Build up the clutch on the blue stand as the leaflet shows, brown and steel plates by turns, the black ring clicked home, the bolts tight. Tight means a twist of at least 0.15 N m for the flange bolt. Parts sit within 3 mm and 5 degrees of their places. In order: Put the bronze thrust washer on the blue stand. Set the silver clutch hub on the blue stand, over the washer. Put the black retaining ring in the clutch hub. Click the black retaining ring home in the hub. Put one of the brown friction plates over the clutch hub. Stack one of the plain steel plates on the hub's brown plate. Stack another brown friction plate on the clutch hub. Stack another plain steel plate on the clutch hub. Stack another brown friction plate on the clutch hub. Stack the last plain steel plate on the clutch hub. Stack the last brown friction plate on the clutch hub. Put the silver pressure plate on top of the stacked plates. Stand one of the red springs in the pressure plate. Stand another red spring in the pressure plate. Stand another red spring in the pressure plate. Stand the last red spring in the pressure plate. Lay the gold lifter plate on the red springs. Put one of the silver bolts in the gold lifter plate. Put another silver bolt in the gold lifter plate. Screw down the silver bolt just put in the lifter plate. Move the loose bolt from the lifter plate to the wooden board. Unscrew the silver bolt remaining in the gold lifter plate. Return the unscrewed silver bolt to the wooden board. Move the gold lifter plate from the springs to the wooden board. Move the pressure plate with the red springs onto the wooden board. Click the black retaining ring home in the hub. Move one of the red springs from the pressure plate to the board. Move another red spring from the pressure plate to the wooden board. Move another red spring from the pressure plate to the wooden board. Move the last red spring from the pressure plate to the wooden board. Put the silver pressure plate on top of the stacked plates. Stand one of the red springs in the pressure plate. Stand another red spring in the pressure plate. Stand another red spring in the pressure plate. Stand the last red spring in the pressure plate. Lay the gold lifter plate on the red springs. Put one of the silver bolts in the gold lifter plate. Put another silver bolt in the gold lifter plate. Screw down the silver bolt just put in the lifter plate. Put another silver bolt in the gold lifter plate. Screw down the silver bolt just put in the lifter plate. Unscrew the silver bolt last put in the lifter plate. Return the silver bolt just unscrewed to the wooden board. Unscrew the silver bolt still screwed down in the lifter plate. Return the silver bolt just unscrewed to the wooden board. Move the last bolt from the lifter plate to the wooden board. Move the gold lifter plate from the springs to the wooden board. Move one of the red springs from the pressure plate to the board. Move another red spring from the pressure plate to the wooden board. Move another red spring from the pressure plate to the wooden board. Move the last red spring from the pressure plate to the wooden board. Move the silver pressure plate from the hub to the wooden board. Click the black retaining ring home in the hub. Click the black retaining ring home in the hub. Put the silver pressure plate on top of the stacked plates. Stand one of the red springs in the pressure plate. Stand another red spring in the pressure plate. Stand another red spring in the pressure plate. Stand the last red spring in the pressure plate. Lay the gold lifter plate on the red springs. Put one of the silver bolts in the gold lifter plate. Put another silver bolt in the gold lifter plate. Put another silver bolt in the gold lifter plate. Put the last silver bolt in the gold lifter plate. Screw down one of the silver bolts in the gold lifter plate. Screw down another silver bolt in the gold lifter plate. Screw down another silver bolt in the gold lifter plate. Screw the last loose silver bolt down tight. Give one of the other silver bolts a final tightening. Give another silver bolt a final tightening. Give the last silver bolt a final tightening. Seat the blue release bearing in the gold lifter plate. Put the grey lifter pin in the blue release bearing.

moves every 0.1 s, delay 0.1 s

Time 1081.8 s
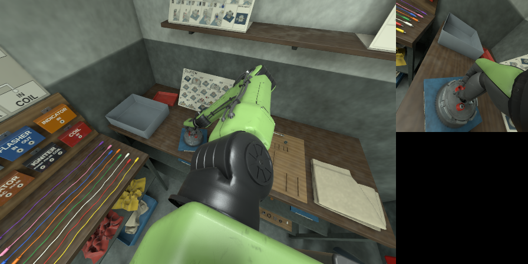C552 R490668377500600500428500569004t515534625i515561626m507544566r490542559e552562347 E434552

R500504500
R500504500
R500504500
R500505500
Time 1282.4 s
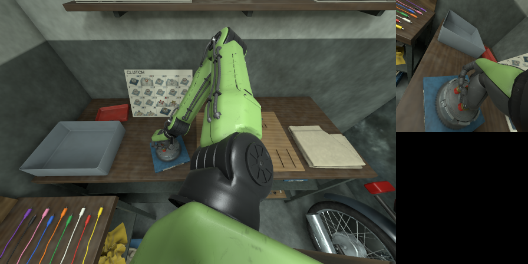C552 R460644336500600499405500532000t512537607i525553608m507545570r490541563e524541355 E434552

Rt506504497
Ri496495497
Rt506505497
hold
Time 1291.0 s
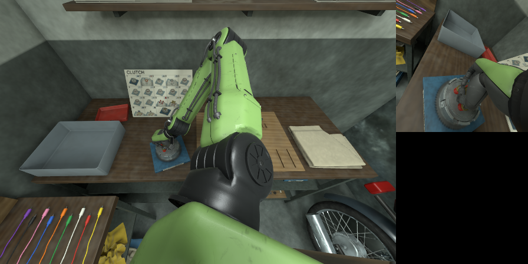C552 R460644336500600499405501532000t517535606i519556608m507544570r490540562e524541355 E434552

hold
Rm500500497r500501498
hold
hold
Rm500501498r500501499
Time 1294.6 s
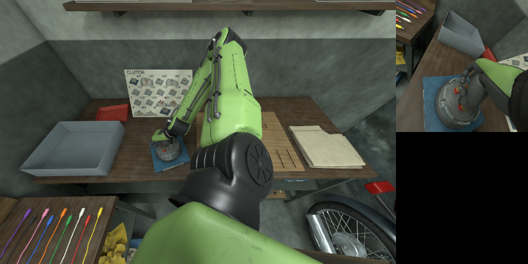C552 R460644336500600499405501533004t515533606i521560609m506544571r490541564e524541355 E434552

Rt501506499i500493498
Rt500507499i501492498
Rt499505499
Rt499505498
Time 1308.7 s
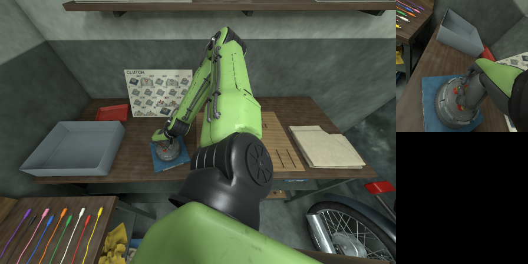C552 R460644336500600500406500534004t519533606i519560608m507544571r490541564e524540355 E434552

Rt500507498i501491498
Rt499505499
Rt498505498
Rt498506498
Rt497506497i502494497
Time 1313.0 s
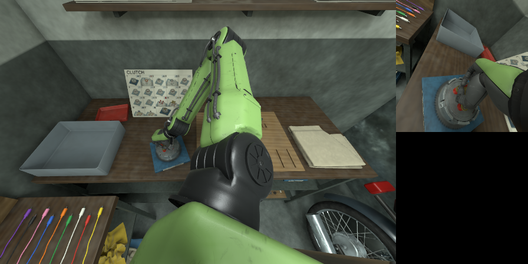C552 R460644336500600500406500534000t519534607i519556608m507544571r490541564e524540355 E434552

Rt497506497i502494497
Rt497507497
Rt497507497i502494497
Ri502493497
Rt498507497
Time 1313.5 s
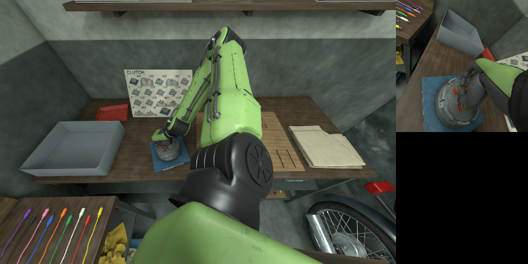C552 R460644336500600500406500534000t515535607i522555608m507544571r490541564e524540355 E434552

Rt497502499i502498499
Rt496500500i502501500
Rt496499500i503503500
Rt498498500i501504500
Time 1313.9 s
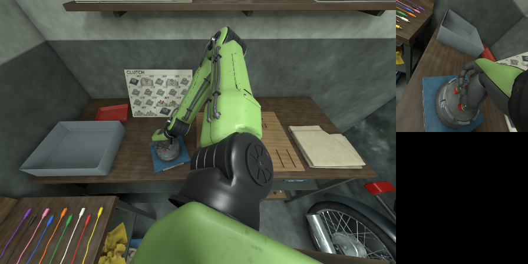C552 R460644336500600500406500534000t512536606i525553608m507544571r490541564e524540355 E434552

Rt502497500i498505500
Rt506497500i493504500
Rt509497500i492503500
Rt507499500i494500500
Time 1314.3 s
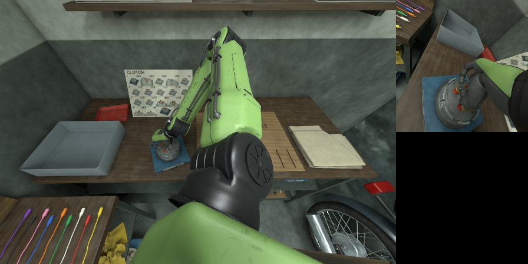C552 R460644336500600500406500534003t513534606i524559608m507544571r490541564e524540355 E434552

Rt504502499i498497499
Rt501505499i500493499
Rt500507498i501492498
Rt499505498
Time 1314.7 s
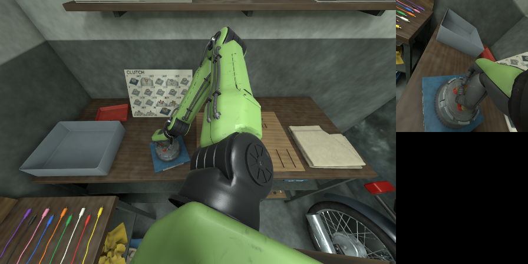C552 R460644336500600500406500534001t520534606i519557607m507544571r490541564e524540355 E434552

Rt498505498i501494498
hold
Rt497506498i502494497
hold
Rt497507497i503494497
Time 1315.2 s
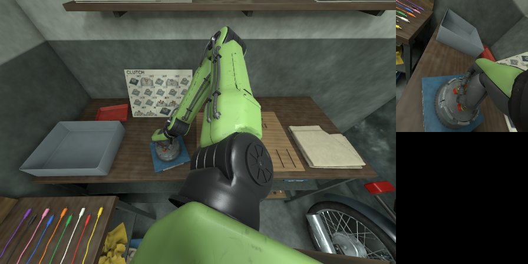C552 R460644336500600500406500534000t517534607i520555608m507544571r490541564e524540355 E434552

Ri502493497
Rt498508497
Ri500494497
Rt497501500i502500500
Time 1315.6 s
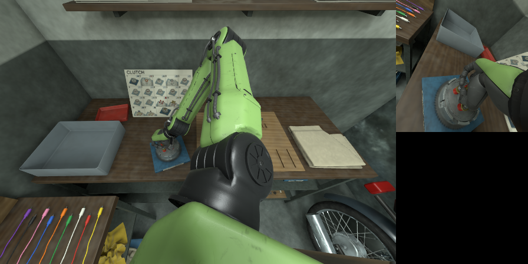C552 R460644336500600500406500534000t513536606i523554608m507544571r490541564e524540355 E434552

Rt496499500i504502500
Rt497498499i503503500
Rt501497499i500504500
Rt505497500i495504500
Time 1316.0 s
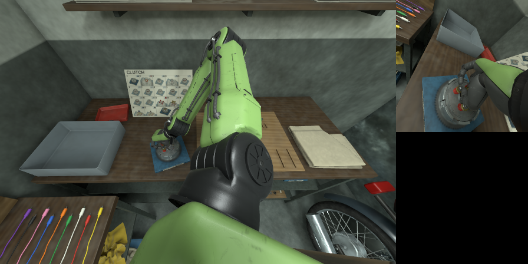C552 R460644336500600500406500534000t510536606i527556608m507544571r490541564e524540355 E434552

Rt509497500i492504500
Rt509498500i493502500
Rt505500500i496499500
Rt501504499i499494499
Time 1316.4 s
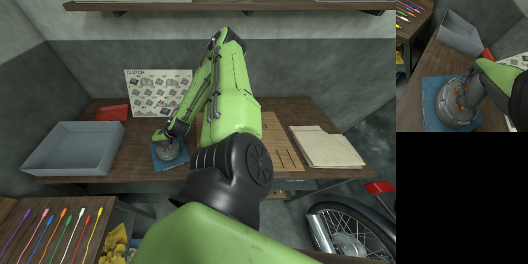C552 R460644336500600500406500534005t519532606i519560608m507544571r490541564e524540355 E434552

Rt500507499i501492498
Rt498506499i501492498
hold
Rt498505498
Rt498506497i502494497
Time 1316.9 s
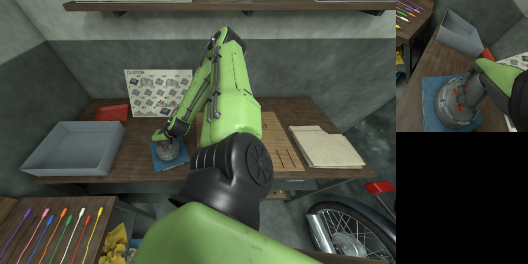C552 R460644336500600500406500534000t518535607i519556608m507544571r490541564e524540355 E434552

Rt498506497
Rt497506497i503494497
Rt497507497
Ri502493497
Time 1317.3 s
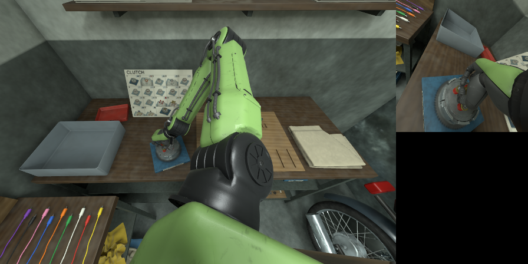C552 R460644336500600500406500534000t516535607i522555608m507544571r490541564e524540355 E434552

hold
Rt497501499i502498499
Rt496499499i503502499
Rt495499499i503503500
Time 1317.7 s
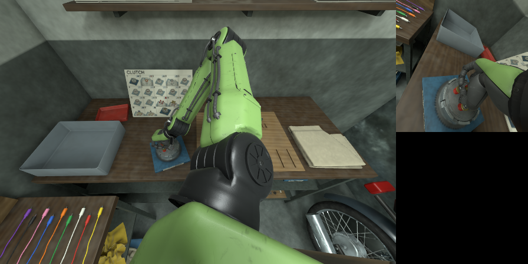C552 R460644336500600500406500534000t512536606i525553608m507544571r490541564e524540355 E434552

Rt499498500i501504500
Rt504498500i497504500
Rt508497500i492504500
Rt509498500i492503500
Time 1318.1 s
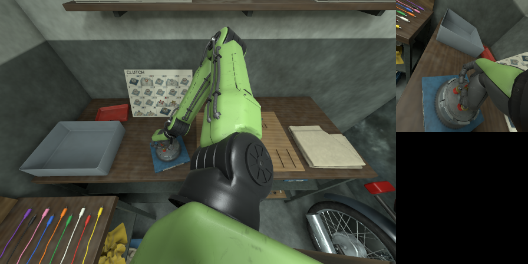C552 R460644336500600500406500534002t512534606i525558607m507544571r490541564e524540355 E434552

Ri494500500
Rt503502499i498496499
Rt501505499i501492499
Rt500507498i501492498
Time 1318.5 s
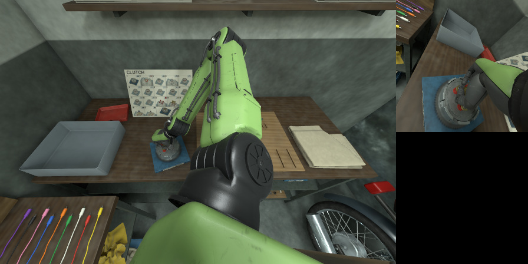C552 R460644336500600500406500534002t520534605i518558607m507544571r490541564e524540355 E434552

Rt499505499
Rt498506499i501494498
Rt498506498
Rt497506497i502494497
Ri503494497
Rt497507497
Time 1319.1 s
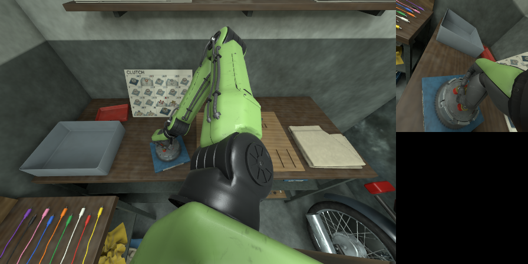C552 R460644336500600500406500534000t518535607i519556608m507544571r490541564e524540355 E434552

Ri502493497
Rt498507498
hold
Rt496500500i502500500
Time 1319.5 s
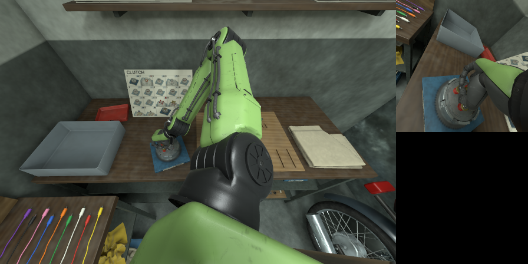C552 R460644336500600500406500534000t514536607i524554608m507544571r490541564e524540355 E434552

Rt495499499i503503499
hold
Rt501497499i499505500
Rt506497500i495504501
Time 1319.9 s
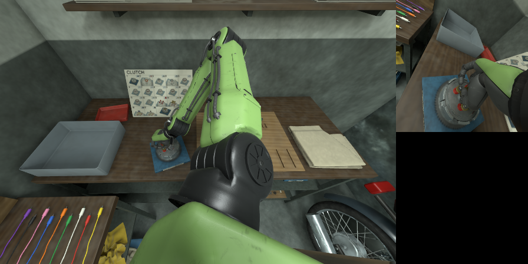C552 R460644336500600500406500534000t510536606i527556607m507544571r490541564e524540355 E434552

Rt509497500i491503500
Rt508499500
Rt504501499i497498499
Rt501504499i500494499
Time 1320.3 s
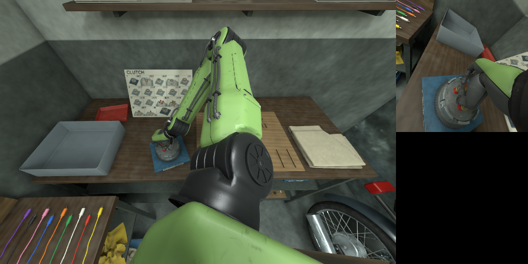C552 R460644336500600500406500534004t518533606i519560608m507544571r490541564e524540355 E434552

Rt500506499i501491499
Rt499505499i501493498
Ri501494498
hold
Rt498505498
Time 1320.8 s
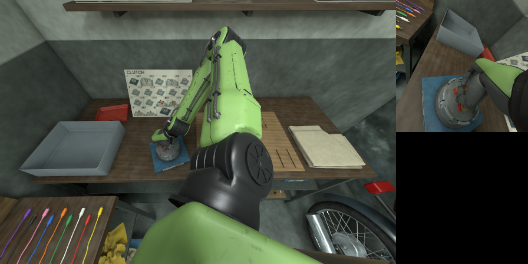C552 R460644336500600500406500534000t519534606i519556608m507544571r490541564e524540355 E434552

Rt498506498
Ri502494497
hold
Rt499506497
Ri501494497
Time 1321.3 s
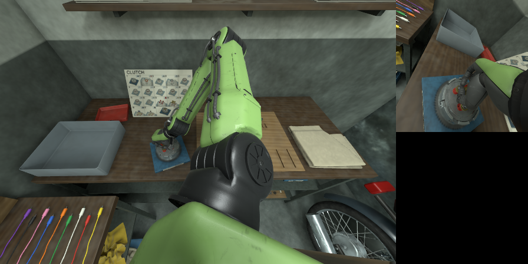C552 R460644336500600500406500534000t517535607i520555608m507544571r490541564e524540355 E434552

Rt498500499i501500499
Rt498499499i502503500
Rt498498499i502504500
Rt500498500i500504500
Rt503498500i498502500
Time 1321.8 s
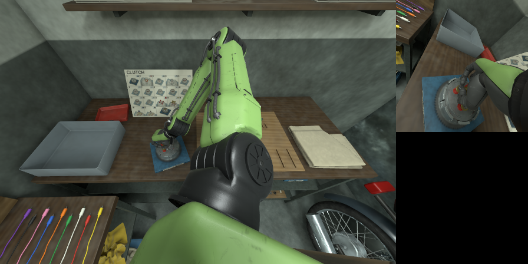C552 R460644336500600500406500534002t515534606i522558608m507544571r490541564e524540355 E434552

Rt505499500i496501500
Rt505499500
Rt503501500i498499500
Rt501503499i500495499
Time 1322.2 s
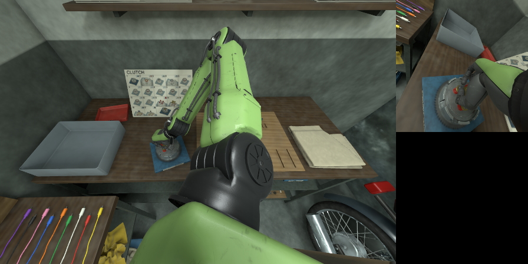C552 R460644336500600500406500534005t519532606i519560608m507544571r490541564e524540355 E434552

Rt500506499i501492498
Rt498506499i501492498
hold
hold
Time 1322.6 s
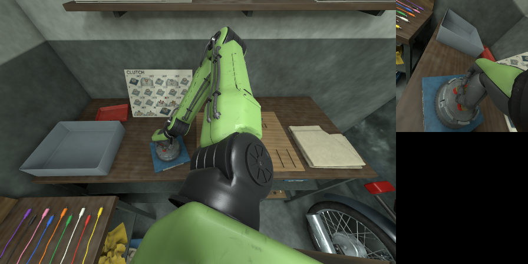C552 R460644336500600500406500534001t519534606i519556608m507544571r490541564e524540355 E434552

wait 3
Rt499506497
hold
Ri502494497
Rt499500499i501499499
Ri501502500
Rt499498499i500504500
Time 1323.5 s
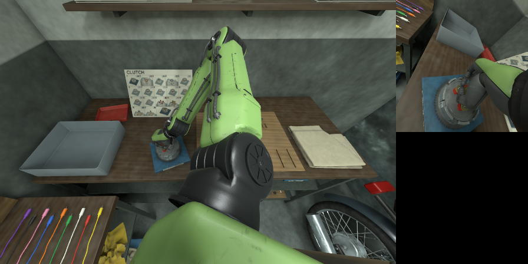C552 R460644336500600500406500534001t518534606i520556608m507544571r490541564e524540355 E434552

Ri500504500
Rt501498500i499503500
Rt502499500i498501500
Rt503499500
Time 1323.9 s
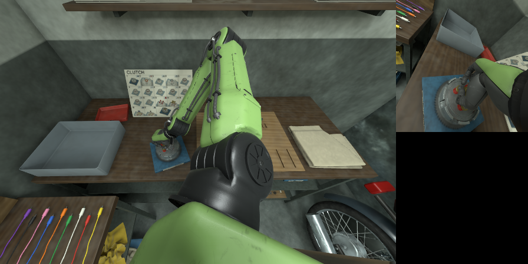C552 R460644336500600500406500534004t518533606i519560608m507544571r490541564e524540355 E434552

Rt502500500i499499500
Rt501502500i501496499
Rt500505499i501493498
Rt499507499i501492498
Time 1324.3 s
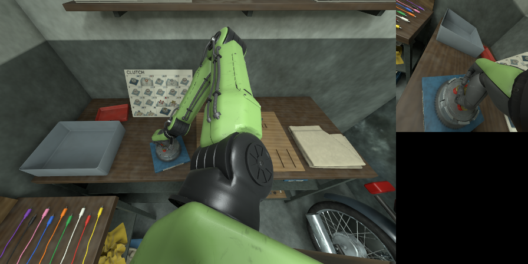C552 R460644336500600500406500534003t520533606i518558608m507544571r490541564e524540355 E434552

hold
Rt499505498i501494498
hold
Rt499505497
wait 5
Rt499500500i500501500
Rt500499499i500504500
Rt500498499
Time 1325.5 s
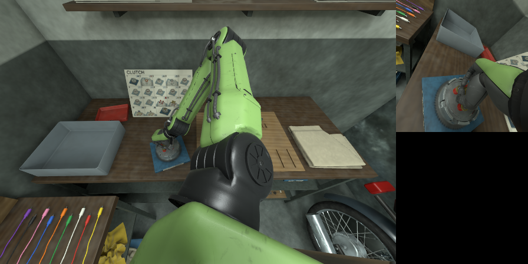C552 R460644336500600500406500534001t518534606i519556608m507544571r490541564e524540355 E434552

Ri500504500
Rt501499500
Rt502499500
hold
Rt501501500i500497500
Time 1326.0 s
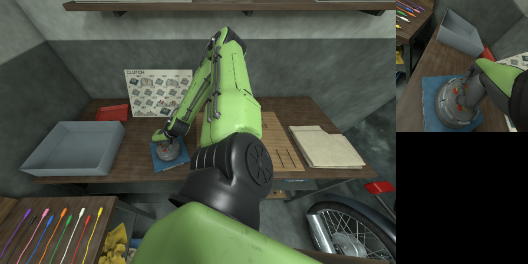C552 R460644336500600500406500534005t519532606i519560608m507544571r490541564e524540355 E434552

Rt499504500i500494499
Rt499507499i501491498
Rt498506499
Ri501494498
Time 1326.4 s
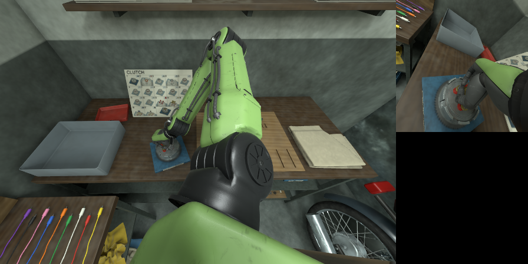C552 R460644336500600500406500534001t519534606i519556608m507544571r490541564e524540355 E434552

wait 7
Rt501505497
Rt500502498i500498498
Rt501499499i500503500
Rt501498499i500505500
hold
Rt499499500
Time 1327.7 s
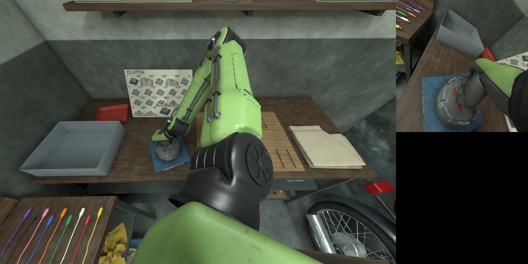C552 R460644336500600500406500534003t519533606i519559608m507544571r490541564e524540355 E434552

hold
Ri501500500
Ri500501500
Ri499501500m500500502r500499501
Rt499499501i499502500m499499504r500499502
Rt499502501i500497500
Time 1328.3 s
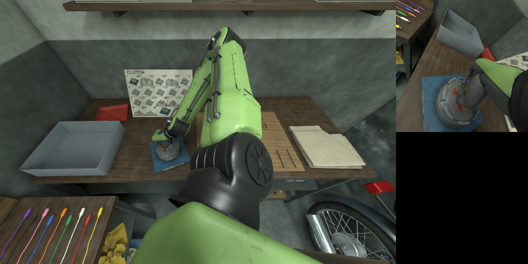C552 R460644336500600500406500534005t518533606i518561608m507544572r490540564e524540355 E434552

Rt499505501i500495500
hold
Rt500501500i500494500
Rt501497500i501494500
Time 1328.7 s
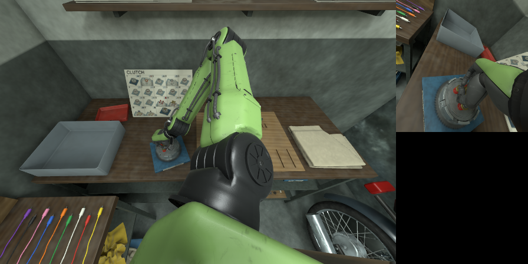C552 R460644336500600500406500534000t517536607i518558608m506543574r490540566e524540355 E434552

Rt501499498i501498498m500501499
Rt501503497i501497497m500500497r500500498
Ri500499498r500500497
Rt500503499i500498499m500500497
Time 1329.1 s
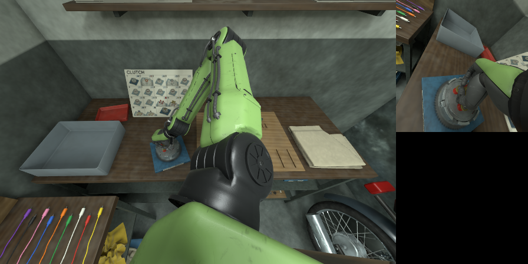C552 R460644336500600500406500534000t518534606i519556608m506543573r490540565e524540355 E434552

Rt500502500m500500497r500500497
hold
Rm500500498r500501498
hold
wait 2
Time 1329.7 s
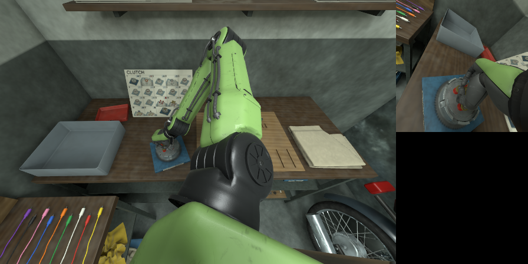C552 R460644336500600500406500534000t518535606i519556608m506543569r490541561e524540355 E434552

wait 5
Rt500503499m500500501r500500501
Rt500499500i500504500m500500502r500500502
Rt500497500i500505500m500500503r500500503
Rt501497500m500500503r500500503
Rm500500503
Ri499500500r500500502
Rt501500500m500501502
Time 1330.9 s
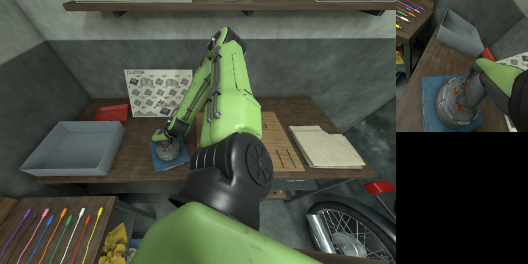C552 R460644336500600500406500534005t519532606i518561608m506543573r490541565e524540355 E434552

Rt501502499i500497499r500500502
Rt500504499i501494499m500501502
Rt500507498i501491498
Rt499506499
Rt499505499r500500501
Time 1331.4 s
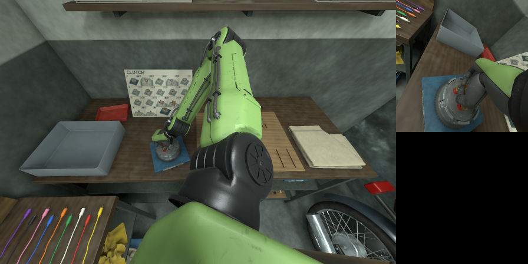C552 R460644336500600500406500534001t519535606i519556608m506544575r490541566e524540355 E434552

Rt498505498i501495498
Rt497506498i502494498m500500501
Ri503494498
Rt497506498
Rt498507497i502494497
Rt498507497i501494497
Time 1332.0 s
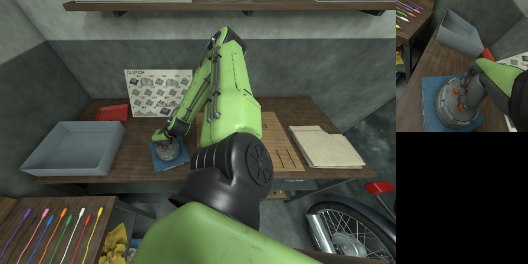C552 R460644336500600500406500534000t515535607i522555609m506544576r490541567e524540355 E434552

Rt499507497i501493497
Rt497502499i502499499
Rt496499500i503502500
Rt496498500i503504500
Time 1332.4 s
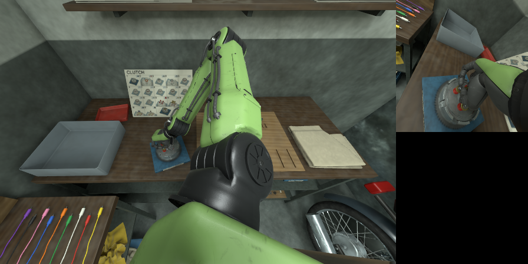C552 R460644336500600500406500534000t512537607i526553608m506544576r490541567e524540355 E434552

Rt498497500i501504500
Rt503497500i497504500
Rt507496500i492504500
Rt509497500i492503500
